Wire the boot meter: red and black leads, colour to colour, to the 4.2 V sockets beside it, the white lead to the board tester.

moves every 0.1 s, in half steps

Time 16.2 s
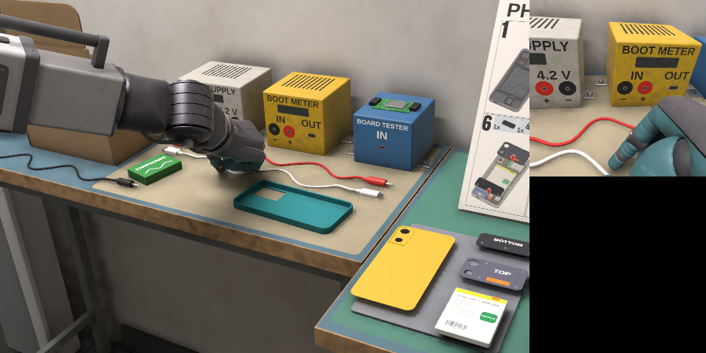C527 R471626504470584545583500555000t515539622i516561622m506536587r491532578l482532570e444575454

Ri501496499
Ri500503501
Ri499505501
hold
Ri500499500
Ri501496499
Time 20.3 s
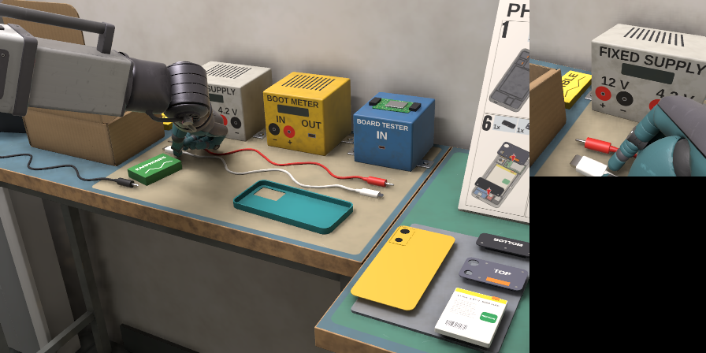C527 R450626523454584529553500585000t516540623i516560622m506537588r491532578l482532570e442576471

Ri499505501
hold
Ri500499500
Ri500496500
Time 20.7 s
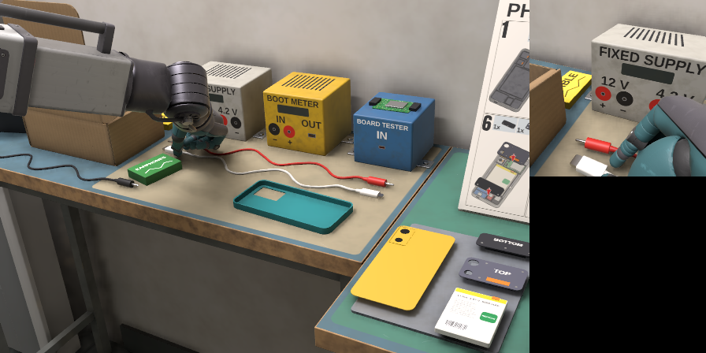C527 R450626523454584529553500585000t516540623i515564622m506537587r491532578l482532570e442576472

Ri501495499
Ri501495499
R500502502
Ri500499500
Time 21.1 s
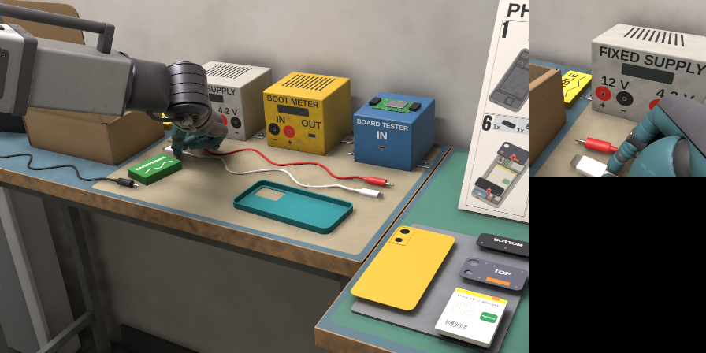C527 R450626523454584529553500585000t516540623i517558621m506537587r491532578l482532570e442576471

Ri500499500
Ri500499500
Ri500496499
hold
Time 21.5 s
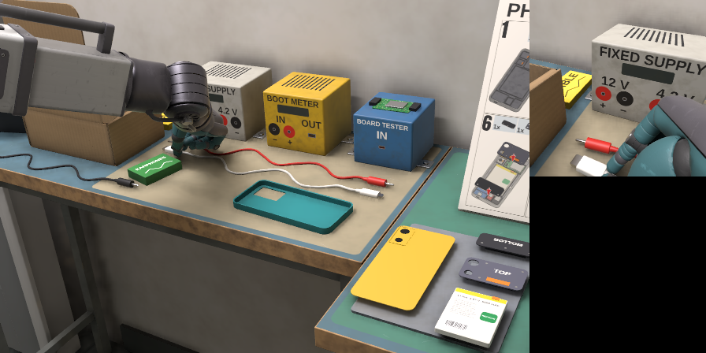C527 R450626523454584529553500585000t516540623i517556621m506537587r491532578l482532570e442576472

Ri501496499
Rt500508497i501496499m500499498r500499498l501500499
Rt500512495i501493498m500498496r500499496l501499497
Rt501518492i502488495l502499496
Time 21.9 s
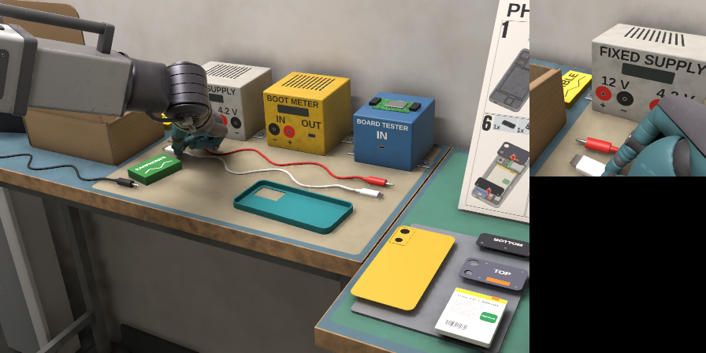C527 R450626524454584529553500585000t516543622i518551620m506537586r491531576l482532568e442576472

R502502500t500513495i501492497m501498496r500499496l502499496
R508502496t500509497i501496499m501498496r500499496l502500496
R514502493m501498496r500499496l501499496
R521502489500502500500m500498496r500499496l501500497
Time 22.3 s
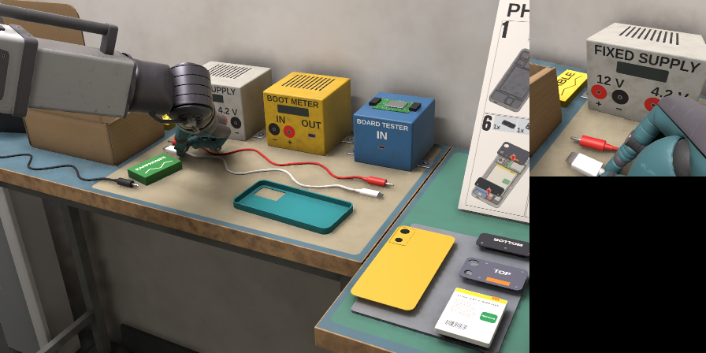C527 R452626522454584529553500585000t517542623i518552620m507537584r491530572l483531563e443576471

R523502487500504500500t500511496i501494498m500498496r500499496l501500497
R523502485498504500500t500513495i501493497m500498496r500499496
R521502487498504500500t500514495i501491497m500498496r500499496l500500497
R512502493500502500500t500516494i501490496m500499496r500499496
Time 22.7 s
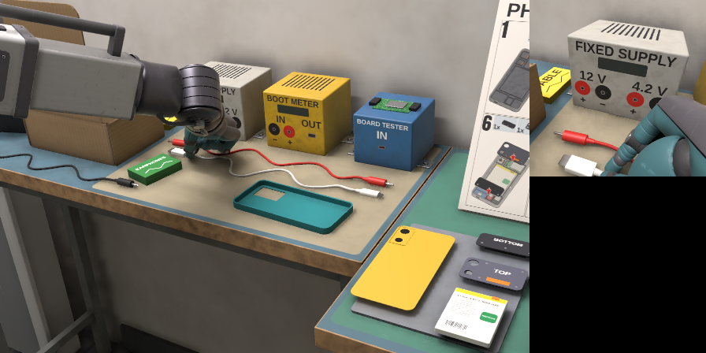C527 R457626519455584530556500583000t517543623i518552620m506536581r492529568l483531559e446576468

Ri501489496m500499496r500500496l500500498
Rt500517492i502487495m500499496r500500496
Rt500518492m501499496l501500499
Ri502486495m501499496r500500497
R504502498500502500500m501499496
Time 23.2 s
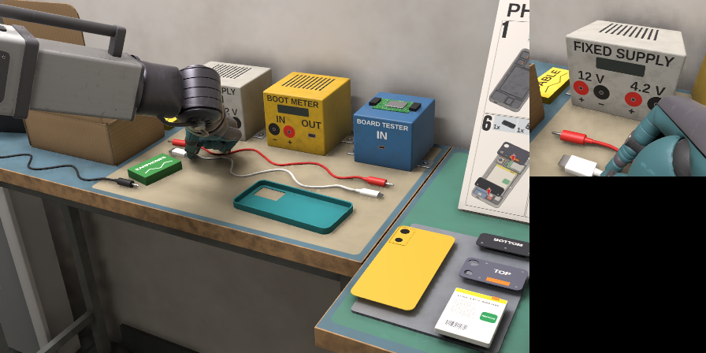C527 R457626519455584530556500583000t517543623i517552620m507535578r492528565l483531557e447576468

R517502489500506500500t500519492m500499496
R527502479500512500500m500499496
R529502476500516500500m500499496
R527502475500516500500
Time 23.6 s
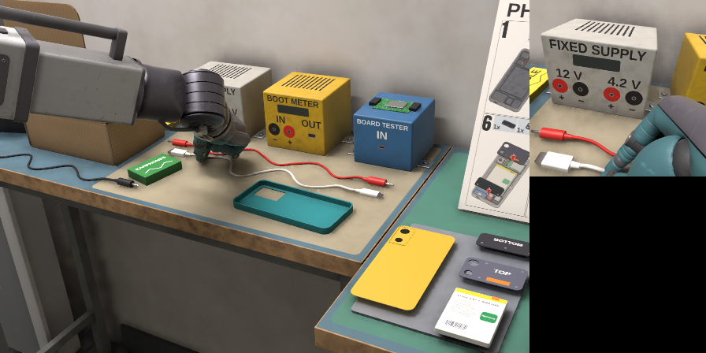C527 R462626515457584535563500578000t517543623i517551620m507535574r492528565l483531557e448576464

R525502477498516500500m500499497
R523502479498516500500
R519502481500516498500t499502498i500501500m500498498r500501499l500500502
R515502481500516498500m500499504r500501504l500501507
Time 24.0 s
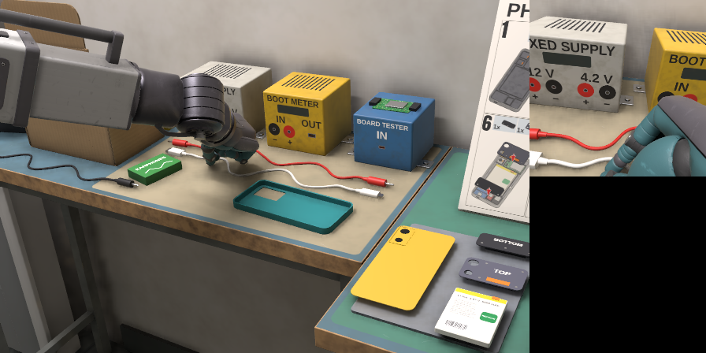C527 R466626511462584539571500570000t517542623i517553620m506534573r492529565l483531557e447576460

R515502481500518500500t499504498i500499500m500500508r499502507l500501509
R515502483500518500500t499507497i501495498
R515502483500516500500m500501504r500500502l500500503
R513500483498516500500m500500502r500500499
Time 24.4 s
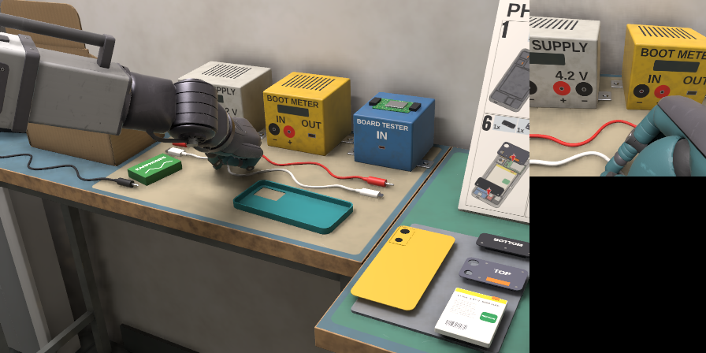C527 R469626507466584543579500562000t517542622i518553620m506534578r492530572l482531564e445576456

R513500483498514500500t499506498i501496499m500500501r500499498l501500500
R511500487500512500500r500500498
hold
R502502500i500496498r500500498
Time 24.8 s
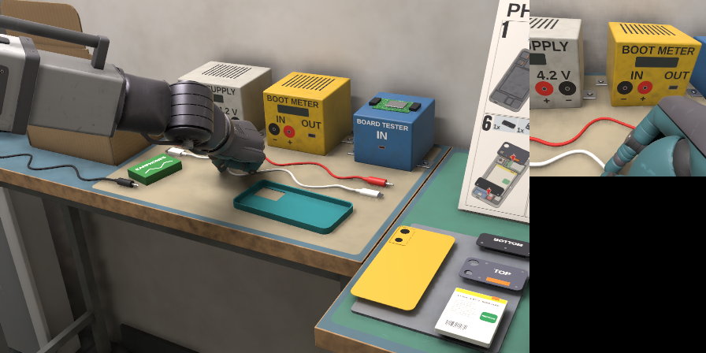C527 R471626504470584546584500555000t516542623i518553620m506534577r492530571l483531564e444575454

Rt499505498i500497499
Rt499506497
R496496506t499505498i500498499r500500499
R485482515500496500500t499498499i500503500m500501503r500500502l500500502
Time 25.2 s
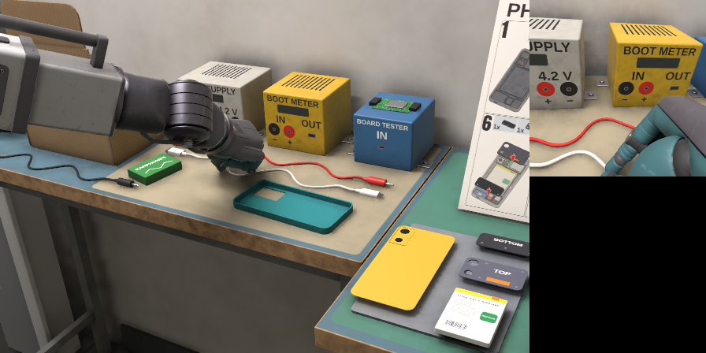C527 R470625505470584545583500555000t516542622i517553620m506534577r492530571l483531564e443575455

R474474529500490500500t499490500i499511502r500500504
R462482540500480500500t499486500i498513503m500500507r499500505l500500502
R455494548500472500500t499489500m500501506r499501503l500501502
R449498553500468500500m500502506r499501503l500502505
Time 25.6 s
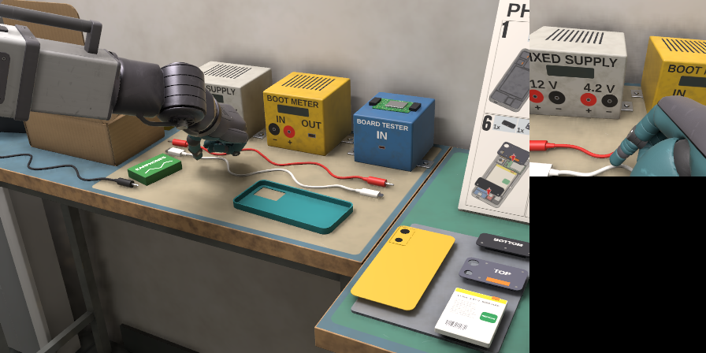C527 R463622512464584541575500566005t515530622i516566623m506534583r491530576l483531566e441572460

R451498551500468500500m500501503r500501502
R453500548500470500500m500501502
R464502540500476502500l500500502
R472510531500484502500t500501500i500499500
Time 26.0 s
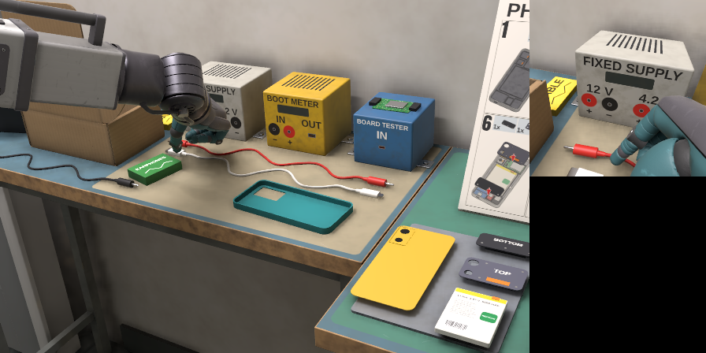C527 R452622522456584531559500581008t515528622i515567623m506536587r491531579l482532570e441572469

R481518519502490500500
R487522509
R496518504
R500510502
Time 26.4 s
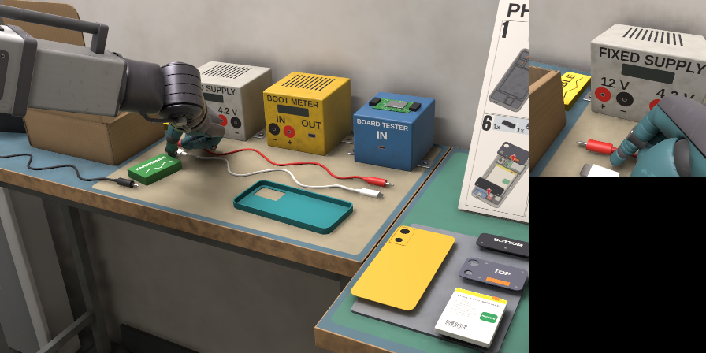C527 R450626524455584531556500583007t515529622i516566623m506536587r491531579l482532570e440575471

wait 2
Rt500502500i500497499
R500502502t500504500i501495499
Rt500505500i500497500
Rt500505500i500502501
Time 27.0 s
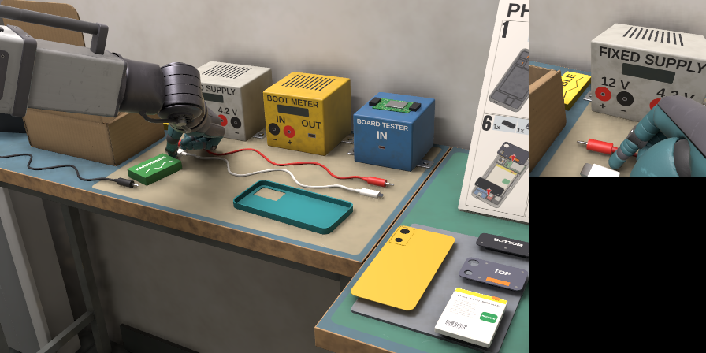C527 R450626524455584531556500583003t516531622i516562622m506536587r491531579l482532570e440576471

Rt499505500i499502501
Rt499505500i500499500
Rt499505499i500496499
Rt499506499i501495499
Rt499506499
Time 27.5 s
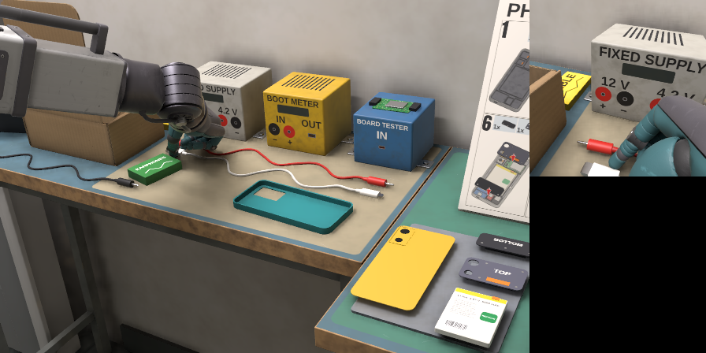C527 R450626524455584531556500583000t516535623i516561622m506536587r491531579l482532570e440576471

Rt500505498i500501500r500500499
Rt500508497i500498500m500499497r500499497l500500498
Rt500507497i500497500m500498496r500499496l501499497
Rt499505498i500495499m500498496r500499496l501499496
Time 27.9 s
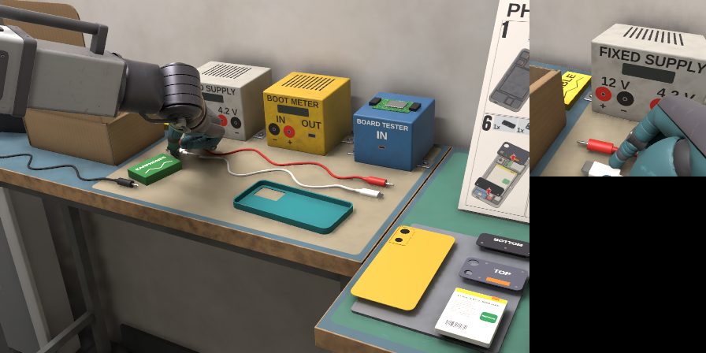C527 R450626524455584531556500583000t516538622i516562622m506535584r491531576l482532568e440576471

Rm500499496r500499496
Rr500499496l501500498
Rm500500497
Rr500500497
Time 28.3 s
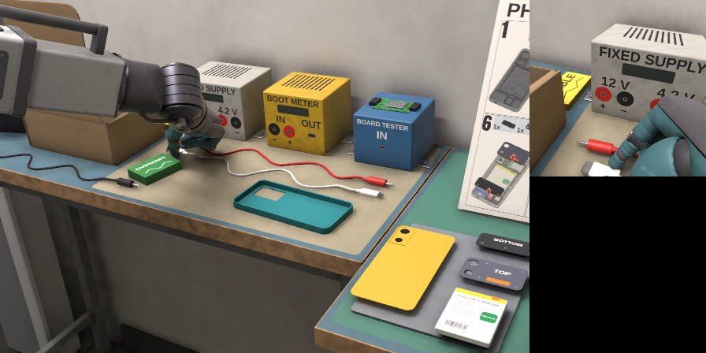C527 R450626524455584531556499583000t516537622i516561622m506534580r492530573l483531565e440576471

R504498500
R510488497498504500500
R517478489498510500500r500500498
R523478481500516500500t500504499i500499500m500499499r500500497l500500499
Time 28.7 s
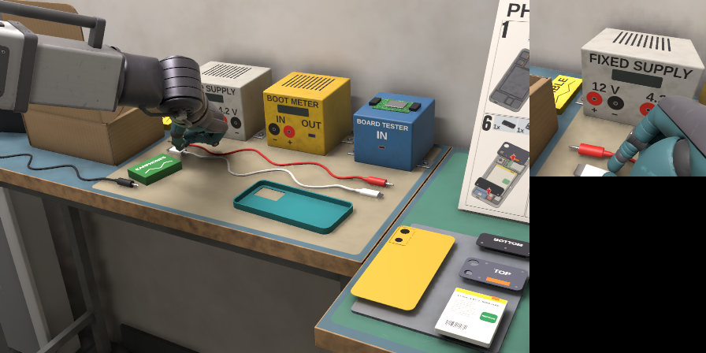C527 R452623522457584532560500580000t516541620i516558621m506534579r492530572l483531564e440573470

R527482475502520500500t501506498i501496499m501499498
R529484474500522500500t500497502i500502501m500502508r500501506l499501507
R521488483500516500500t499500502i500499500
Ri500499500
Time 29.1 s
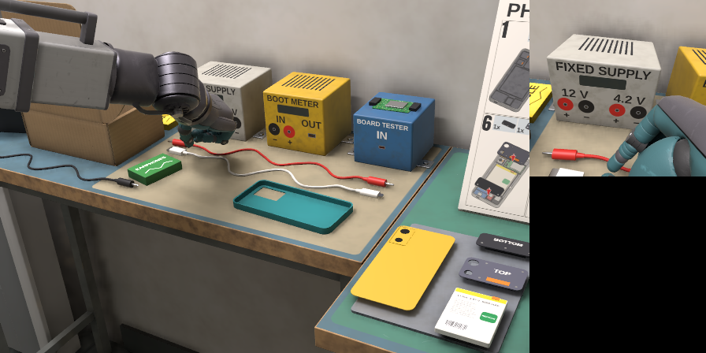C527 R457620518461584538570500572000t516540622i517558622m506535584r492530577l482532569e439570465

Rt499504500i500497499
Ri501496499m500501502
R498502504500496502500t499497499i500502500
R493502512500488506500
R487504521502480508500i499503501
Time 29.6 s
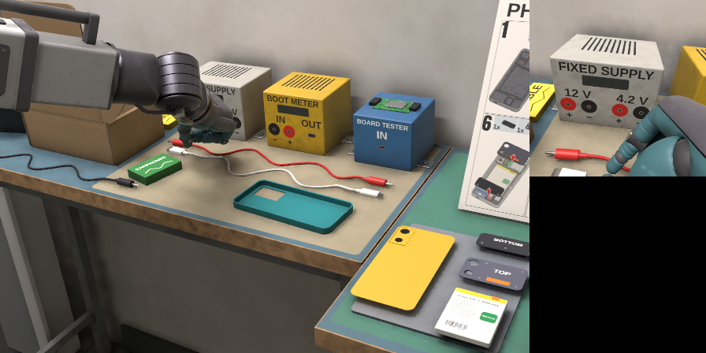C527 R456620519459583537567501574000t516539622i517557621m506536586r492531578l482532571e441571466

R480506529501472512500
R474506533501470514500
R468508536501468514500
R460510538499472512500
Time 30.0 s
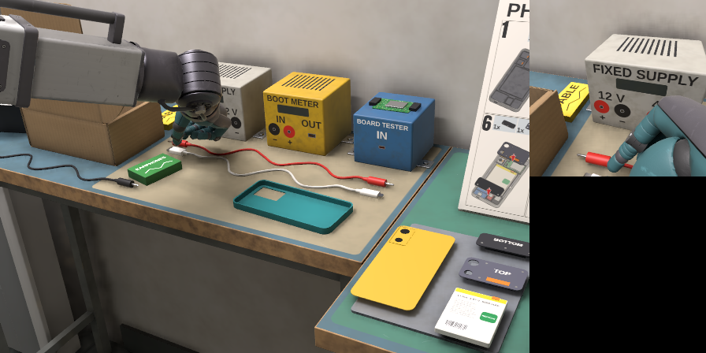C527 R451621524446579529552505585000t515537622i516558621m506536587r492531578l482532571e447573474

R454512538498480508500
R460514528496488506500
R479520515
R498520504
